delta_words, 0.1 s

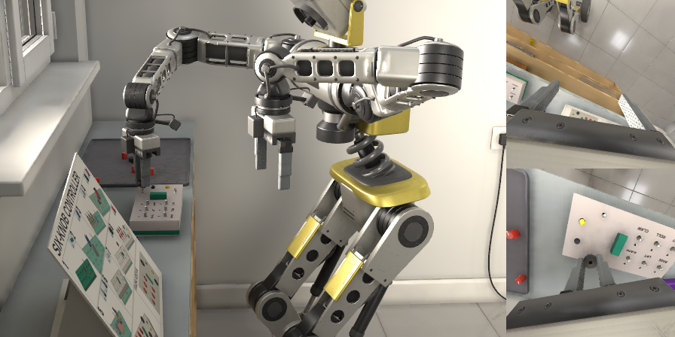R -262 637 1734, 0 100 0, 55 0 -84, 23. L 41 487 1374, 0 100 0, 34 0 -94, 110. Base. Camera 710, 0 33 94, 100 -1 0

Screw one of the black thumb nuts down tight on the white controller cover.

R down 3 close 22 B500500500
